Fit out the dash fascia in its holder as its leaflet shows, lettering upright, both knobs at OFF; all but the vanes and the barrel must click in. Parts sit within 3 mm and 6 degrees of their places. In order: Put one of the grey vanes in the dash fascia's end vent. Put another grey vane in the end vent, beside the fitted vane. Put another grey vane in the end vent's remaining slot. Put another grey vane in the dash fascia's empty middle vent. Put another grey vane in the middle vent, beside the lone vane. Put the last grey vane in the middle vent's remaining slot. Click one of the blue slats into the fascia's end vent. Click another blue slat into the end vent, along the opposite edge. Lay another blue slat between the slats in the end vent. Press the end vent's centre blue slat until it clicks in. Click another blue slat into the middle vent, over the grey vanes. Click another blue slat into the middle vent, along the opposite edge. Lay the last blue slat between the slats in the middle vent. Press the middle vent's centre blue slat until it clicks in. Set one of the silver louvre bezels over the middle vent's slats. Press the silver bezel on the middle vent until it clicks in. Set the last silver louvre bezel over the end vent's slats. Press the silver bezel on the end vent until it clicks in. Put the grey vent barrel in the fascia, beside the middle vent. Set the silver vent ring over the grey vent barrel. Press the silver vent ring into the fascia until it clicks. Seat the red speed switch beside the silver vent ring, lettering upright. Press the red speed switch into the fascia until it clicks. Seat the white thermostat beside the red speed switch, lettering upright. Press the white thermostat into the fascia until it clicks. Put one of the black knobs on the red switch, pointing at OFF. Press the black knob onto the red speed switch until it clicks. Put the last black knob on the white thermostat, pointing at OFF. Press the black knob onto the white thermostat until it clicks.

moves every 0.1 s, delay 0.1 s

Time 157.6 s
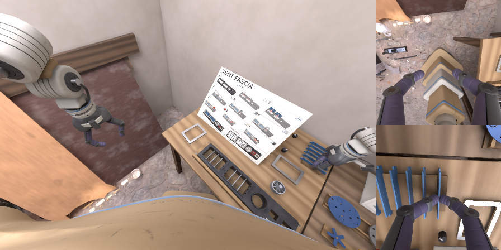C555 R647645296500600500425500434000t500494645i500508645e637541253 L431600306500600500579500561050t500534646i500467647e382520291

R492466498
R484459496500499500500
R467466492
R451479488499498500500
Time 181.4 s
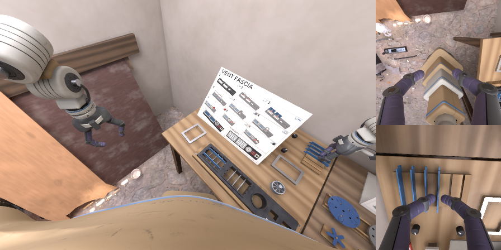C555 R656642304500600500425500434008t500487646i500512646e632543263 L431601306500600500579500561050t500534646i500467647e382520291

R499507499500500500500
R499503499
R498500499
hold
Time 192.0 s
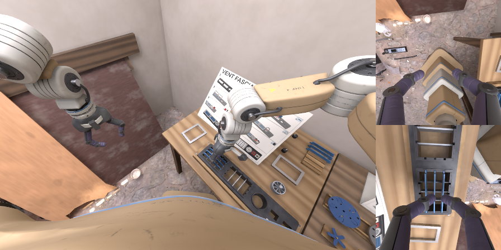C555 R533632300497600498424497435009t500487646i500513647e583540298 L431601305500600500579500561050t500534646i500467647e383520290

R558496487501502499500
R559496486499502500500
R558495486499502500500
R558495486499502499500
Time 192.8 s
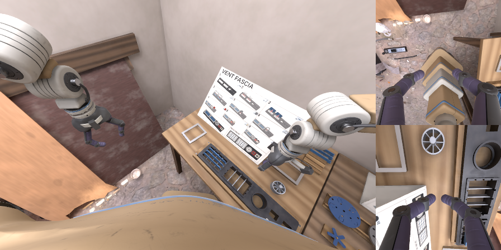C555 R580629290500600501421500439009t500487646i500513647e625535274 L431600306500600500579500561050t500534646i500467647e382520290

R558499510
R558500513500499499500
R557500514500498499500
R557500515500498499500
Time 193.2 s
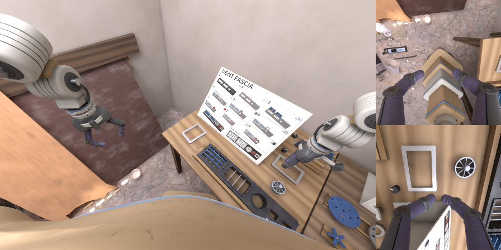C555 R604629294499600500421500439009t500487646i500513647e635535257 L431600306500600500579500561050t500534646i500467647e382520291

R556500515501498499500
R557500515501498499500e501498499
R556500515501498499500e497498507
R556499515500498499500e495499516
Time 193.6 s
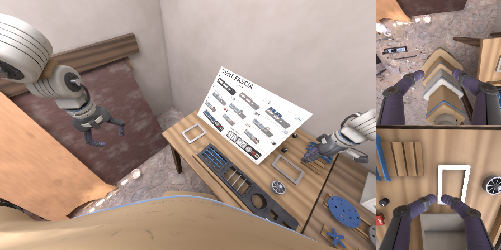C555 R628630300499600500423499436009t500487646i500513647e637536252 L431601306500600500579500561050t500534646i500467647e382520291

R556500515500498498500
R553502515500498498500
R547507513
R533516510501499499500
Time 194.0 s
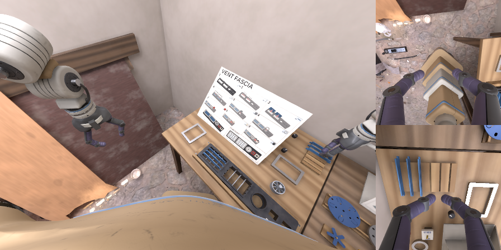C555 R652631305499600499424499435009t500487646i500513647e634537260 L431601306500600500579500561050t500534646i500467647e382520291

R516523506
R505522503501499498500
R499515501
R498507500
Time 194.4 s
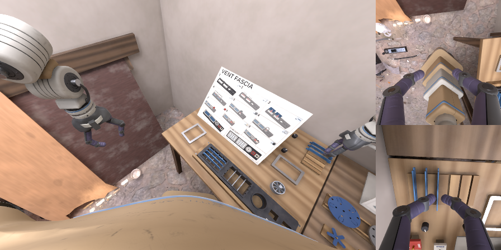C555 R662639308499600500425499434009t500487646i500513647e627545270 L431601306500600500579500561050t500534646i500467647e382520290

hold
hold
hold
R498498498
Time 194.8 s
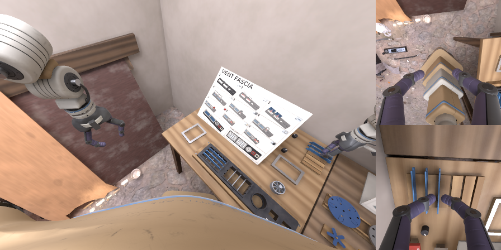C555 R662641308500600500425500434009t500487646i500513647e627547270 L431601306500600500579500561050t500534646i500467647e382520290

R498499498
R497503498
R496508499
R497509499
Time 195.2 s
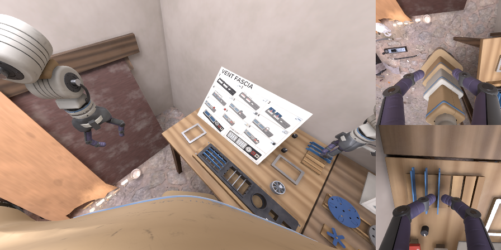C555 R662642308500600500425500434009t500487646i500513647e627547270 L431601306500600500579500561050t500534646i500467647e382520290

R498507499500500500500
hold
R498500499
hold
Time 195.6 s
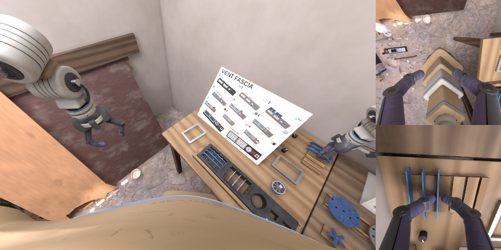C555 R661646308500600500425500434009t500487646i500513647e625550271 L431601306500600500579500561050t500534646i500467647e382520290

hold
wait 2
R498497498
R496497498
hold
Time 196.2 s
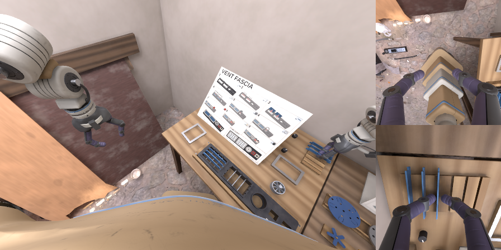C555 R661646308500600500425500434009t500487646i500513647e625550271 L431601306500600500579500561050t500534646i500467647e382520290

hold
hold
Rt500506500i500494500
hold
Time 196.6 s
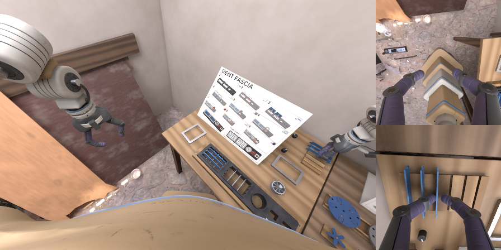C555 R660646308500600500425500434009t500487646i500513647e626550271 L431601306500600500579500561050t500534646i500467647e382520290

Rt500506500i500494500
Rt500502499i500497498
Rt500508496i500488494
Rt500513493i500480489
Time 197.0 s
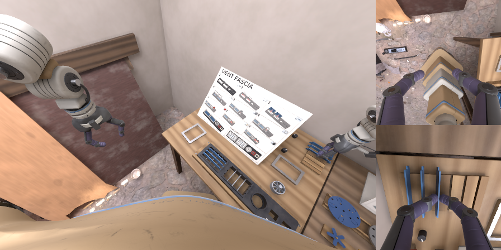C555 R660646308500600500425500434000t500492647i500509648e626550271 L431601306500600500579500561050t500534646i500467647e382520290

R499495499t500516491i500477487
R498487498t500515492
R497477498t500515492
R493464495
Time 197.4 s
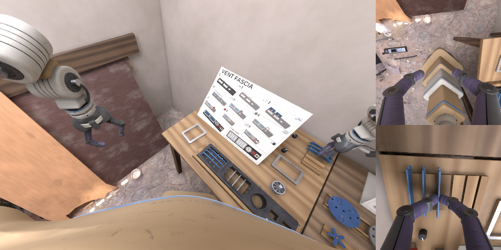C555 R660644308500600500425500434000t500493645i500507646e626548270 L431601306500600500579500561050t500534646i500467647e382520290

R483459491
R466468482499499501500
R453481476499498501500
R446487473500497500500
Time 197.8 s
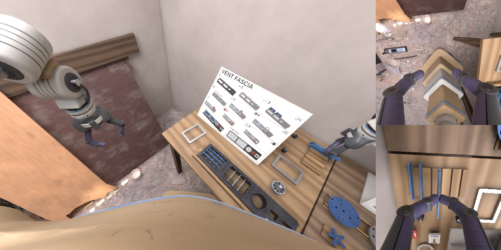C555 R654631305500600500425500433000t500493645i500507646e634537260 L431601306500600500579500561050t500534646i500467647e382520290

R446490474
R445492473499498501500
R445494474499498501500
R443495476
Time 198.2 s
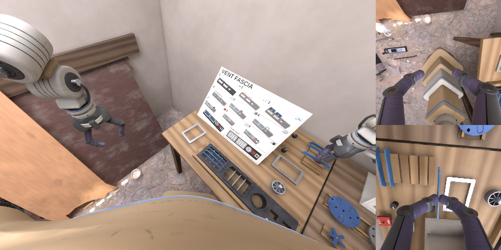C555 R632626295501600501428502431000t500493645i500507646e639536246 L431601306500600500579500561050t500534646i500467647e382520291

R442497479499499502500
R441500484
R439503488e488497536 Le500500500
R440504491499501501500
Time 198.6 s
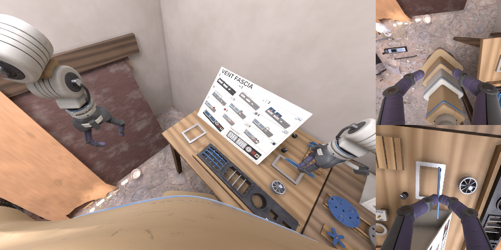C555 R609626287501600501429501430000t500493645i500507646e639536249 L431601306500600500579500561050t500534646i500467647e382520291

R439504491
R438505490499501501500
R439504491e457498557 Le500501501
R440504491500501501500e448497556
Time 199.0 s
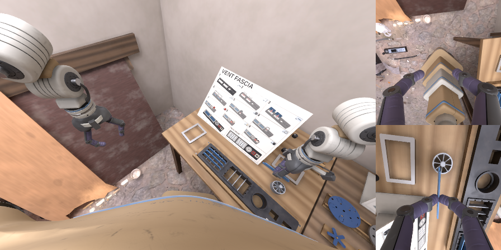C555 R584628284501600501428501430000t500493645i500507646e629536269 L431600306500600500579500561050t500534646i500467647e382520291

R441504491500502501500e442499552
R443503488
R448503486500502501500e439501535
R460506485500503501500e447499523
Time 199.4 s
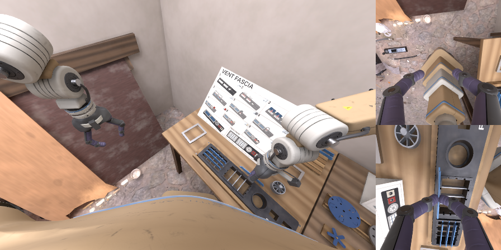C555 R560630280501600500427501432000t500493645i500507646e605536290 L431601306500600500579500561050t500534646i500467647e382520290

R473509487e463505513
R488510493
R497510497
R501506499500501500500
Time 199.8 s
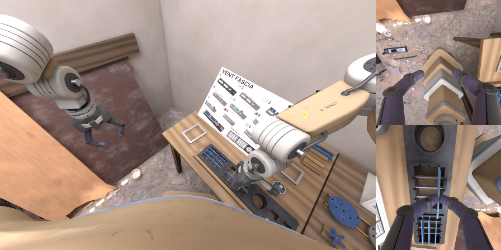C555 R548633276500600500425501434000t500493645i500507646e589538297 L431601306500600500579500561050t500534646i500467647e383521291

hold
R501499498500500500500
hold
R501499499499500501500
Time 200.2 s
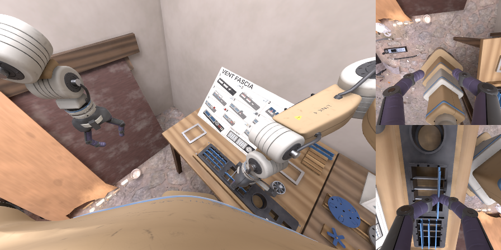C555 R548635276500600500425500434000t500493645i500507646e588540297 L431601306500600500579500561050t500534646i500467647e382521290

R502501500496500505500
R503503500494499507500
R504503500
R502501499
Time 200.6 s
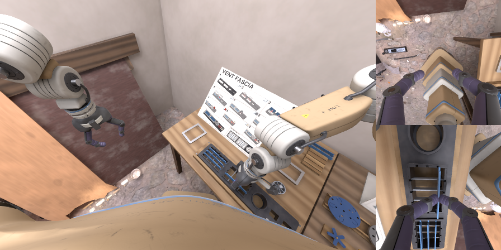C555 R548636276495600495425493434000t500493645i500507646e596541295 L431601306500600500579500561050t500534646i500467647e383521291

R500501499
R500501499
R500501499
hold
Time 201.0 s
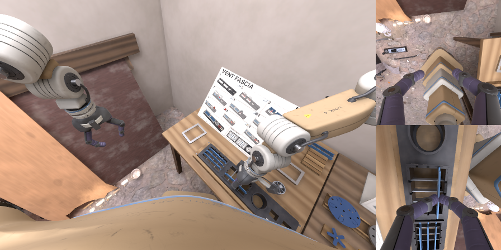C555 R548637276494600494426492434000t500493645i500507646e597542294 L431601306500600500579500561050t500534646i500467647e382521291

hold
hold
hold
R501499499
R502500499
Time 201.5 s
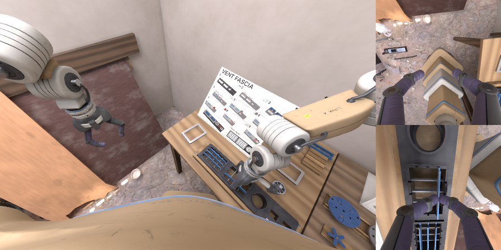C555 R548637276494600494426492434000t500493645i500507646e597542294 L431601306500600500579500561050t500534646i500467647e382521291

hold
hold
R501499498
R501503498t500522487i500469481
R500506499500501500500t500524485i500466477
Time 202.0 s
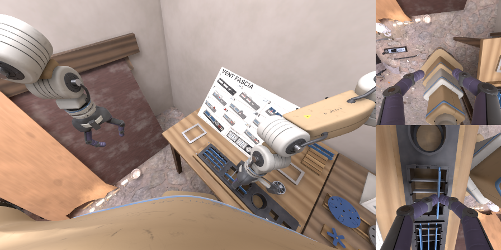C555 R549638276494600494426492434000t500493645i500507646e597542294 L431601306500600500579500561050t500534646i500467647e382521290

R500508499
R500507498i500465477
Ri500466478
R501504498
